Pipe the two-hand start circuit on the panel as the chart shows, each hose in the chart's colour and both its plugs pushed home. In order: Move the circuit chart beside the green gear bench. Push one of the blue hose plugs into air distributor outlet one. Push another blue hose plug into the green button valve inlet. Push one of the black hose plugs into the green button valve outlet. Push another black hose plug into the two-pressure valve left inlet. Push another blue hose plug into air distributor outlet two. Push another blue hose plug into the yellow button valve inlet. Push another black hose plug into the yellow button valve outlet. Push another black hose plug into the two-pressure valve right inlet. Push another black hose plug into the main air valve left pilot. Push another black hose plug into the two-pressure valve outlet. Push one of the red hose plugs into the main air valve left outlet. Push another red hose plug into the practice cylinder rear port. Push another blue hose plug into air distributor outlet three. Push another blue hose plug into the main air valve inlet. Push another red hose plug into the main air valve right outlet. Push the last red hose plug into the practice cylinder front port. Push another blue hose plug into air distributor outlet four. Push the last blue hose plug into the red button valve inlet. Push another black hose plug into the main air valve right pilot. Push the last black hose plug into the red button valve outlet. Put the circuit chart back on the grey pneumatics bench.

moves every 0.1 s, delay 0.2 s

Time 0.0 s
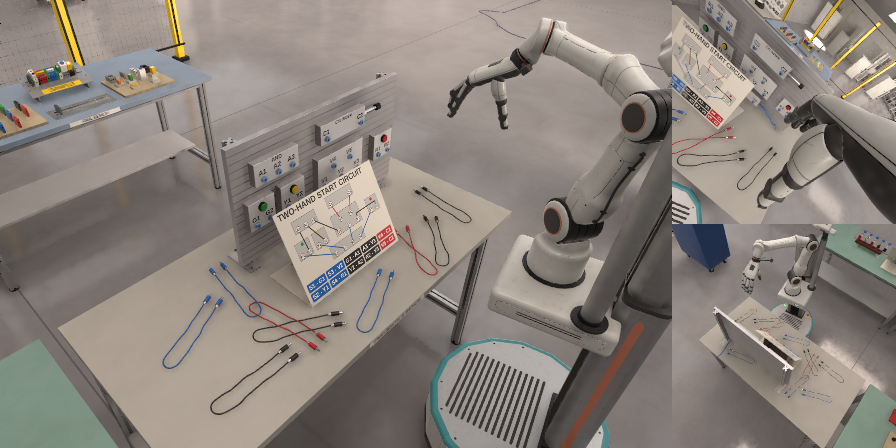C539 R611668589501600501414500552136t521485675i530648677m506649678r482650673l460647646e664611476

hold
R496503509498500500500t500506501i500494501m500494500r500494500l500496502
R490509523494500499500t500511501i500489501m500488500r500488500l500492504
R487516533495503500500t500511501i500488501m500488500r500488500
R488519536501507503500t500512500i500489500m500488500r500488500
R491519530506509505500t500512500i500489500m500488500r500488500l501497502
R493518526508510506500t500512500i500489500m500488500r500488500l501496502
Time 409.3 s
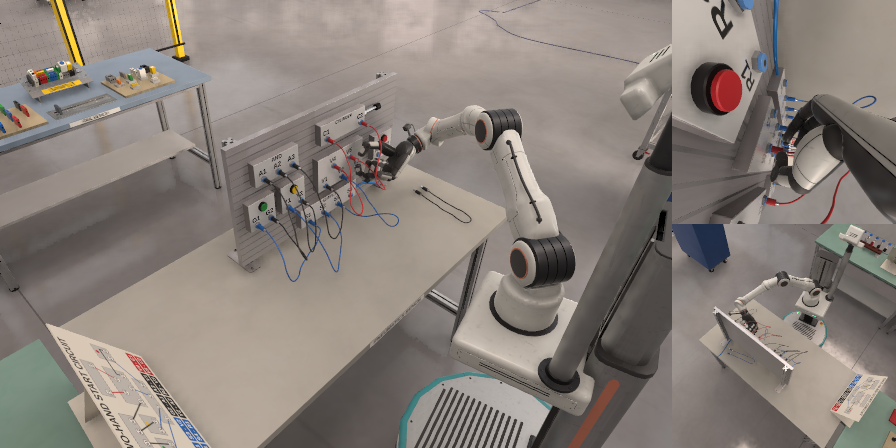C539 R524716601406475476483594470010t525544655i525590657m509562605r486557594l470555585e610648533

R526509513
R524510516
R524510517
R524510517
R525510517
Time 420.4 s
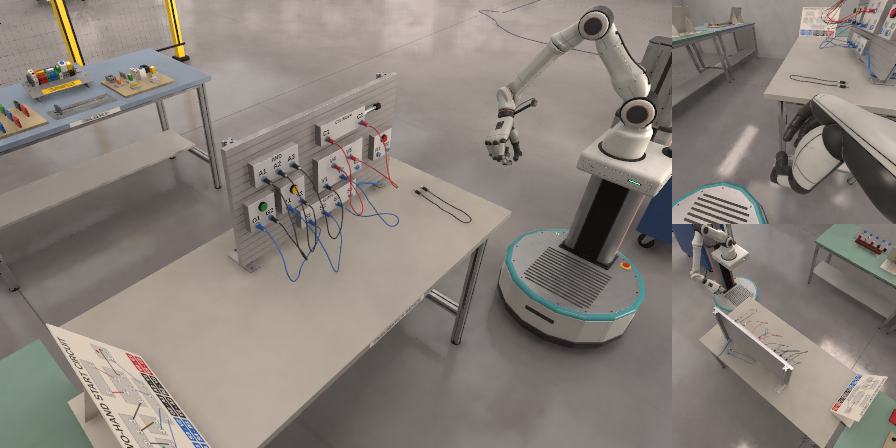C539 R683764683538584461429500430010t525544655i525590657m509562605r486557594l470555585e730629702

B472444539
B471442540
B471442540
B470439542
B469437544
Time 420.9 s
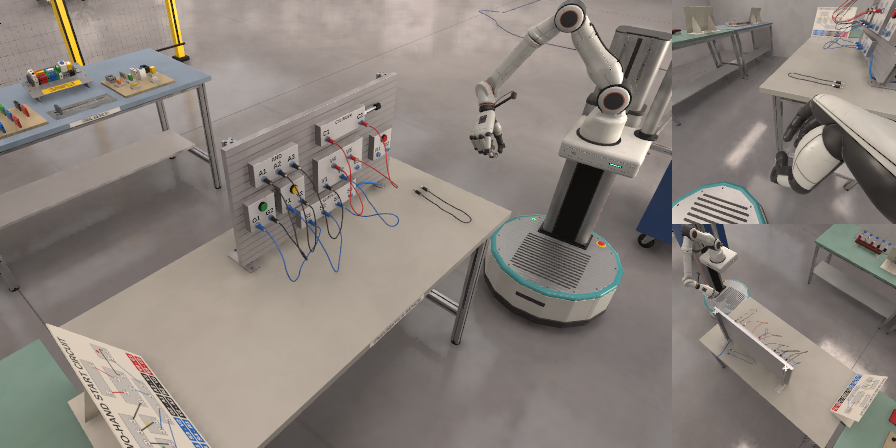C539 R671764698544584467440500420010t525544655i525590657m509562605r486557594l470555585e715629725

B468436545
B468435545
B467434546
B467433547
B467433546
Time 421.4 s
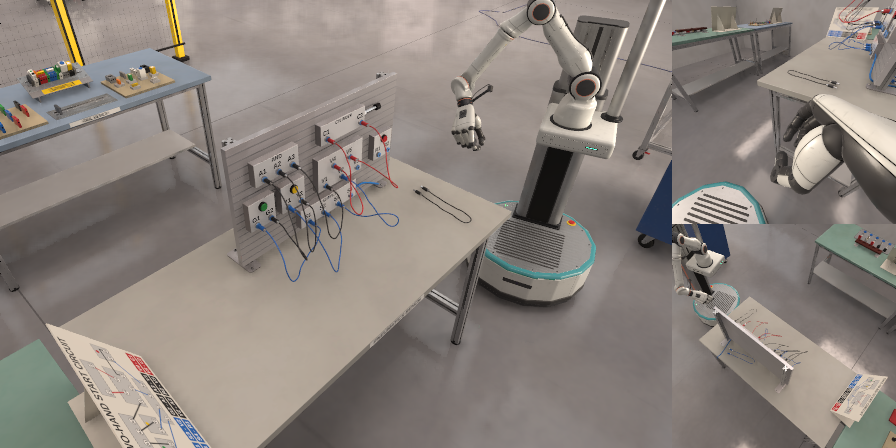C539 R655764713549584475454500411010t525544655i525590657m509562605r486557594l470555585e693629747

B467432547
B467432547
B466432547
B466433547
B466432547
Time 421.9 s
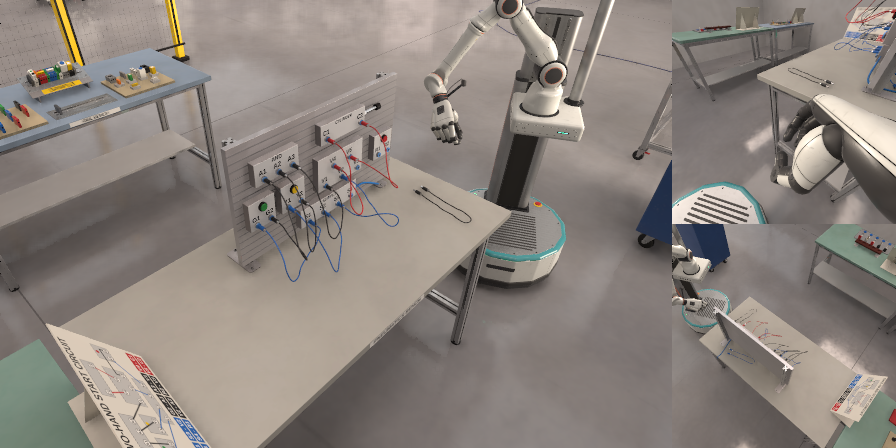C539 R634764726552584484471500404010t525544655i525590657m509562605r486557594l470555585e667629766

B467432547
B467432547
B468435545
B467434546
B468436545
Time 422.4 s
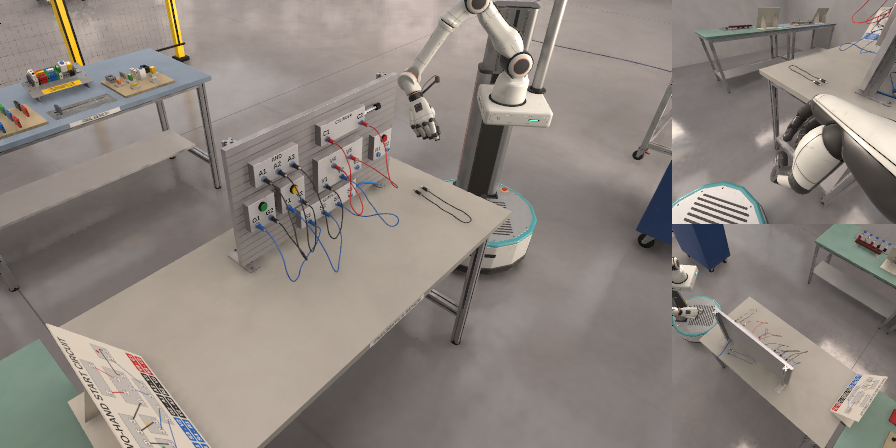C539 R613764735555584493488500401010t525544655i525590657m509562605r486557594l470555585e637629780

B469438543
B470440542
B470440542
B471442540
B473445538
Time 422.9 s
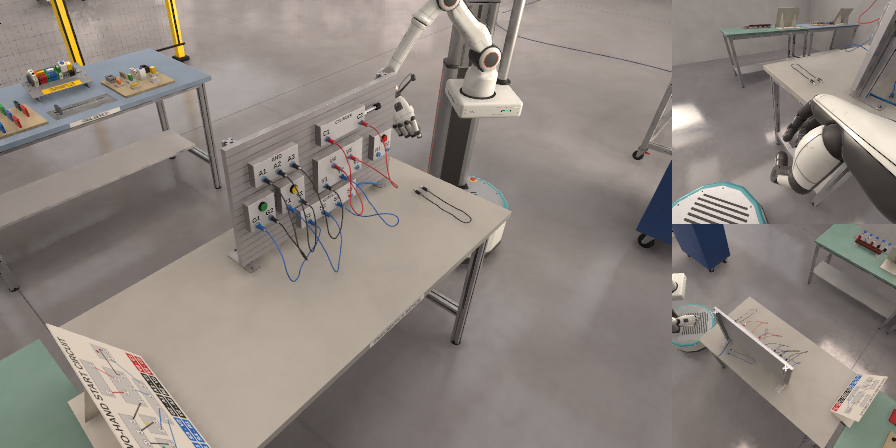C539 R592764740555584502505500400010t525544655i525590657m509562605r486557594l470555585e608629789

B473446538
B474449535
B475452534
B476453533
B478456531
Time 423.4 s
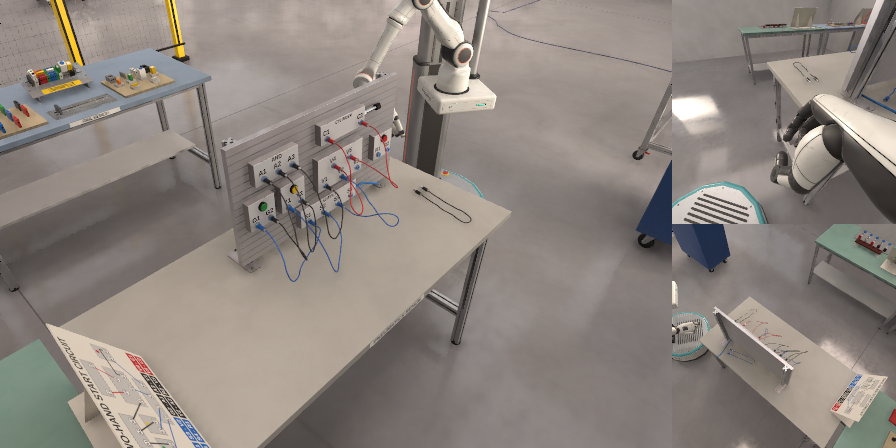C539 R573764742554584510518500402010t525544655i525590657m509562605r486557594l470555585e583629792

B479459528
B481463526
B482465525
B484469522
B485472520
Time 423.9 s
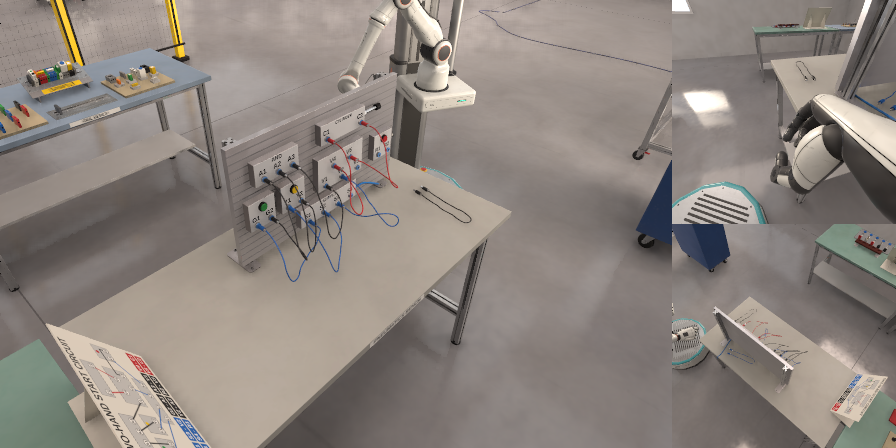C539 R559764741553584516529500404010t525544655i525590657m509562605r486557594l470555585e564629792

B487475517
B488478515
B490482513
B492485511
B494488508
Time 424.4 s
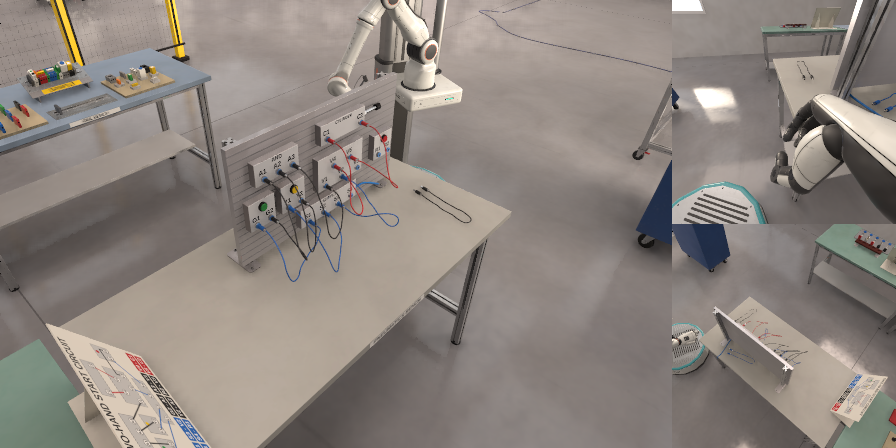C539 R551764740552584519535500406010t525544655i525590657m509562605r486557594l470555585e552629791

B495491506
B497495504
hold
hold
hold
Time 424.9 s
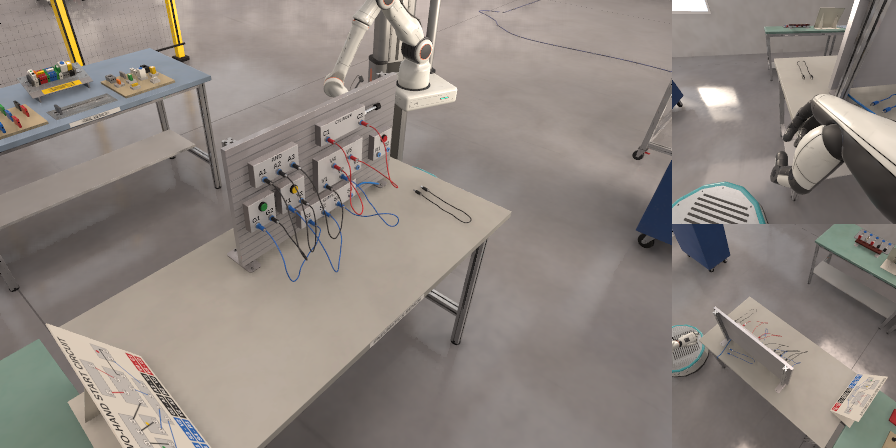C539 R548764739551584520536500407010t525544655i525590657m509562605r486557594l470555585e549629790

hold
B500499501
B497493504
B494484511
B490474518
B487465524
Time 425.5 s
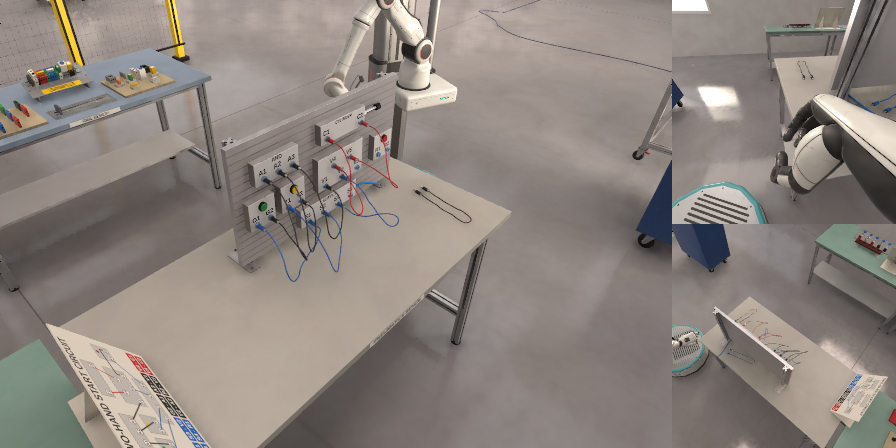C539 R547764739551584520537500407010t525544655i525590657m509562605r486557594l470555585e546629789

B484456529
B482449534
B479443539
B478439542
B478438542
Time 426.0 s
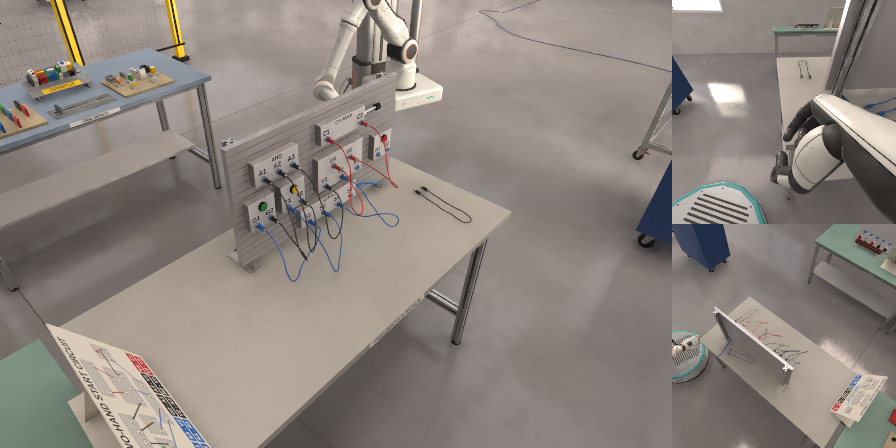C539 R534764732548584526547500412010t525544655i525590657m509562605r486557594l470555585e526629782

B478436543
B478437543
B479440541
B481445538
B482449535
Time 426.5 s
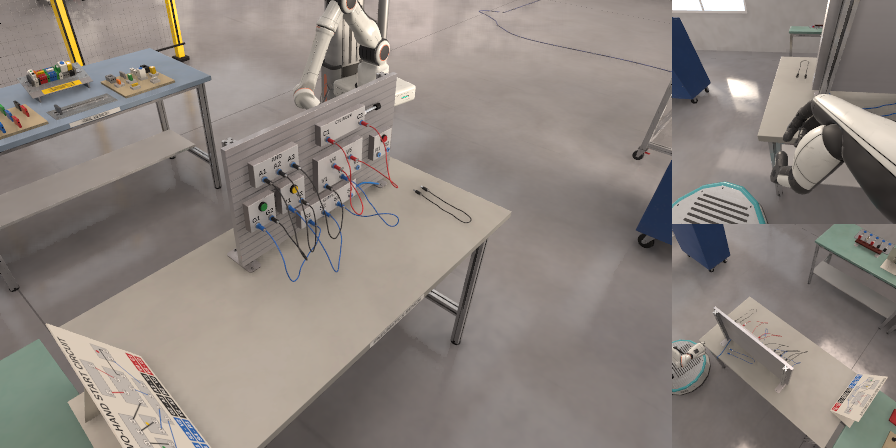C539 R517764721544584533559500419010t525544655i525590657m509562605r486557594l470555585e505629771

B484457529
B487465524
B490474518
B494485511
hold
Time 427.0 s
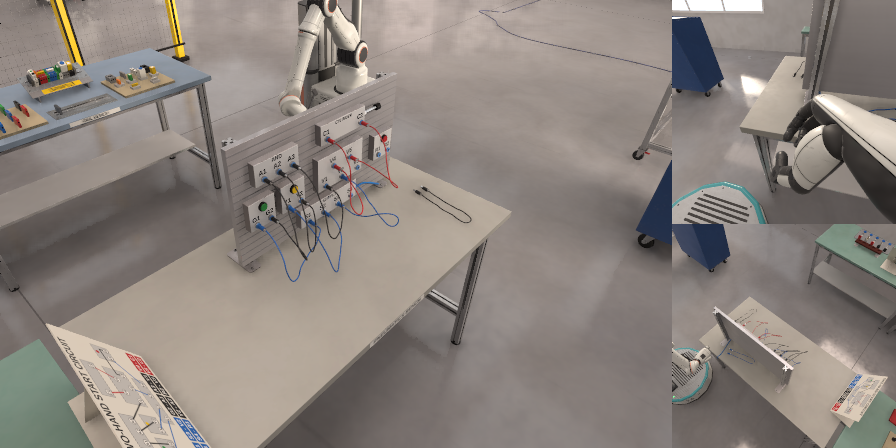C539 R505764710540583538569500428010t525544655i525590657m509562605r486557594l470555585e485629757

hold
hold
hold
hold
hold
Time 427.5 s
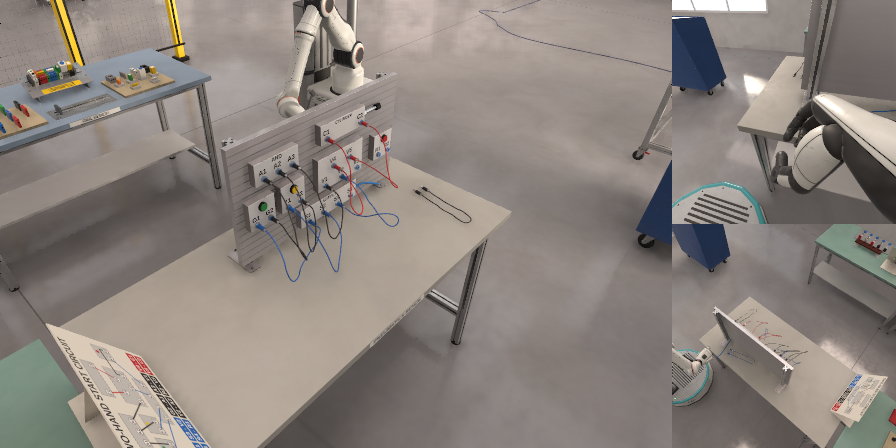C539 R504764709539584538570500429010t525544655i525590657m509562605r486557594l470555585e484629756

R500499498
R497495487500500497500
R493491473500500495500
R489490460501500495500
R490491453
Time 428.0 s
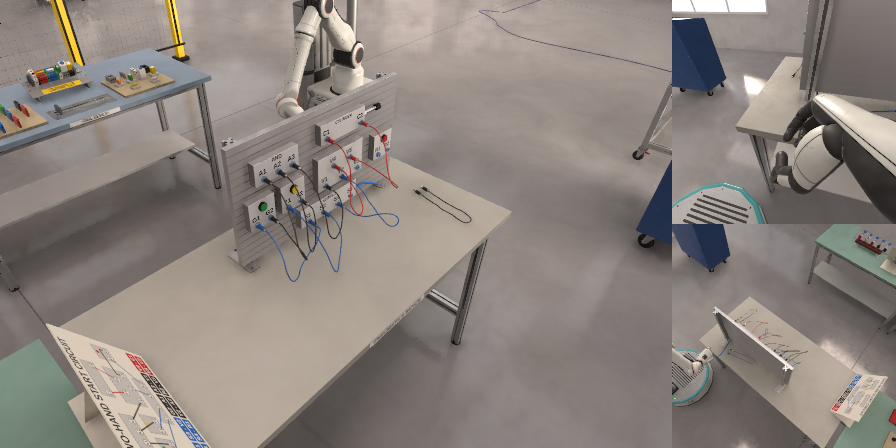C539 R503763704542582538570498429010t525544655i525590657m509562605r486557594l470555585e483632753

R492496449
R494499446500501501500
R493496446
R492489448498501501500
R494489451497501503500
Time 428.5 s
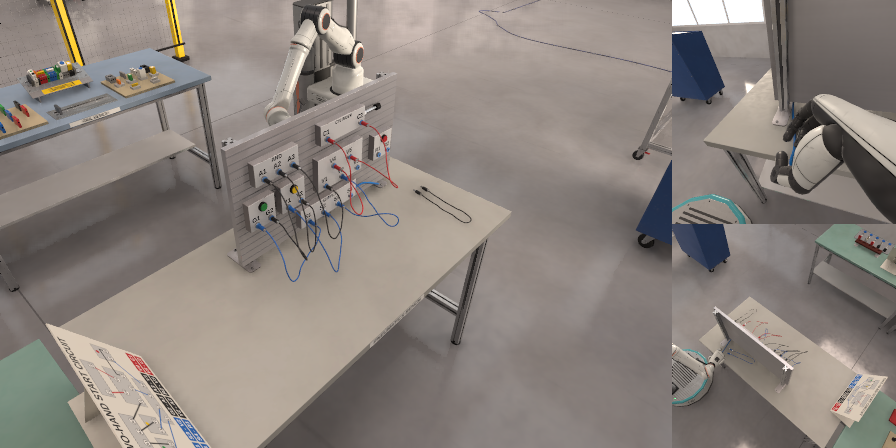C539 R498760677544580540570498429010t525544655i525590657m509562605r486557594l470555585e481647741

R498494454497501504500
R503505462
R506514471499500502500
R507518478499500502500
R507515483
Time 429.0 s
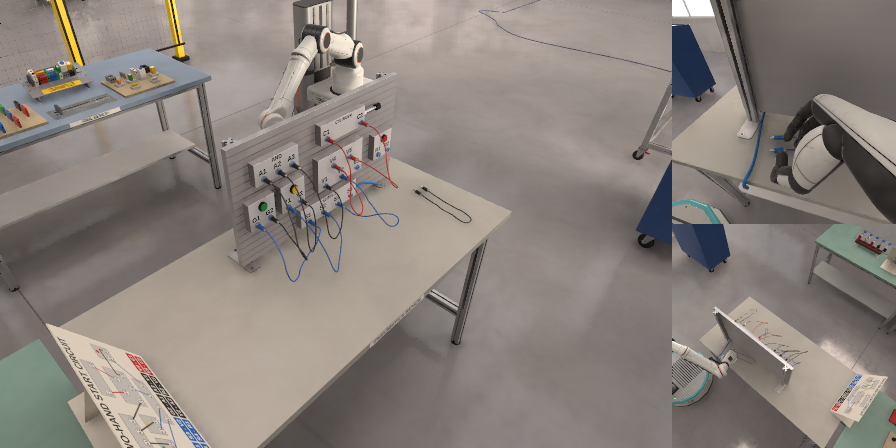C539 R496759653540583539570499429010t525544655i525590657m509562605r486557594l470555585e482662731

R504509491
R502503498
hold
R500499501499500501500
hold
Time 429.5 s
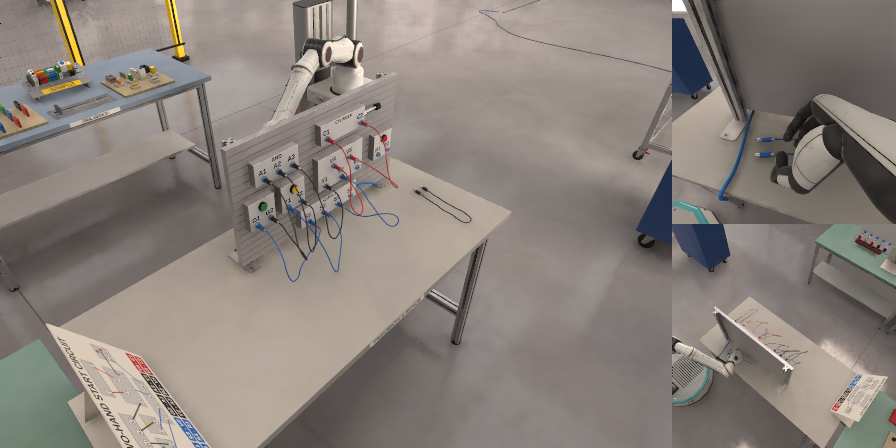C539 R498764647539583539570500429010t525544655i525590657m509562605r486557594l470555585e483668728

hold
hold
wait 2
R500498502
hold
R500499501
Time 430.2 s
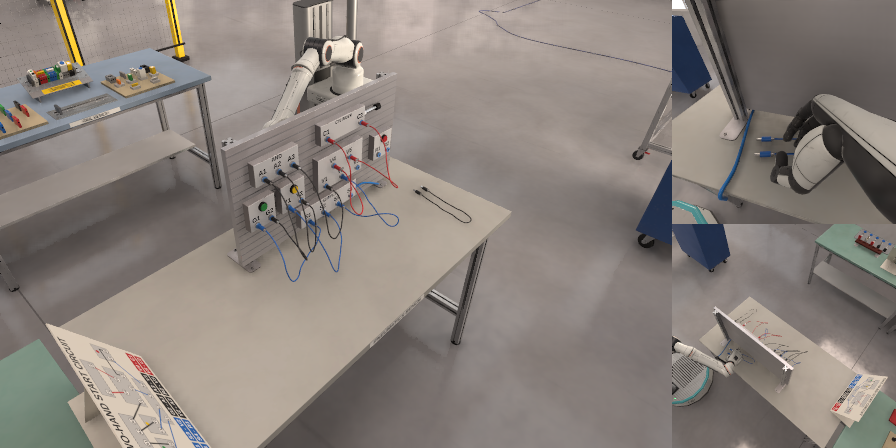C539 R498764647538584539570500429010t525544655i525590657m509562605r486557594l470555585e483667728

hold
hold
R506505508
R512512514
R515515517500501500500
